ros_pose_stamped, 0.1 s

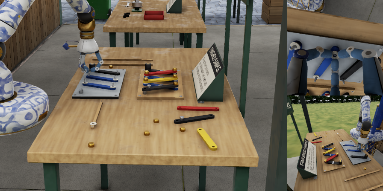R 207 470 898, 0 0 -100, 10 100 0, 16, tips 0 -16 133, 14 8 132, -14 8 132. Base. Camera 1043 -1329 1491, -29 90 -34, 95 31 0
pose: {position: {x: 0.2068, y: 0.4704, z: 0.8983}, orientation: {x: 0.048, y: 0.999, z: -0.001, w: 0.001}}
gripper: {position: 0.0156}
thumb: {thumb_x: 0.0000, thumb_y: -0.0159, thumb_z: 0.1326}
index: {index_x: 0.0138, index_y: 0.0080, index_z: 0.1320}
middle: {middle_x: -0.0135, middle_y: 0.0076, middle_z: 0.1321}
base: {forward: 0.0000, left: 0.0000, turn_left: 0.000}

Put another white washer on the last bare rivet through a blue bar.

pose: {position: {x: 0.2068, y: 0.4706, z: 0.8910}, orientation: {x: 0.048, y: 0.999, z: 0.003, w: -0.001}}
gripper: {position: 0.0007}
thumb: {thumb_x: 0.0000, thumb_y: -0.0131, thumb_z: 0.1310}
index: {index_x: 0.0089, index_y: 0.0051, index_z: 0.1290}
middle: {middle_x: -0.0096, middle_y: 0.0055, middle_z: 0.1298}
